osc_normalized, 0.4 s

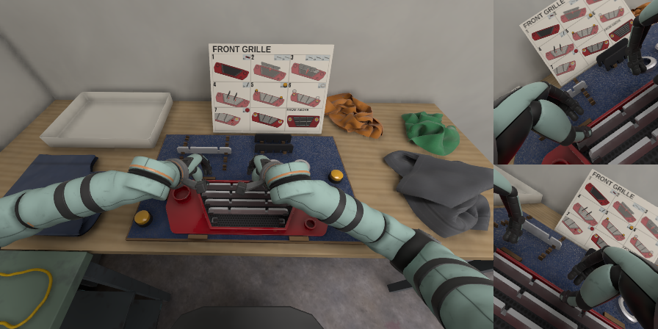R 481 -12 87, 13 32 -94, 99 -3 12, 19, tips 12 24 105, 18 55 105, 4 56 105. L 483 109 86, 9 -29 -95, -99 3 -11, 19, tips 13 -24 105, 18 -56 105, 4 -56 106. Base. Head 0 41. Camera 166 1 539, 62 0 -78, 0 -100 0

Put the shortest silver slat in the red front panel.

[0.471, 0.370, 0.006, 0.009, 0.022, 0.015, 0.50, 0.000, 0.000, 0.000, 0.000, 0.000, 0.000, 0.000, 0.000, 0.000, 0.473, 0.309, 0.001, 0.044, 0.039, 0.005, 0.51, 0.000, 0.000, 0.000, 0.000, 0.000, 0.000, 0.000, 0.000, 0.000, -0.002, 0.000, 0.000, 0.000, 0.000]
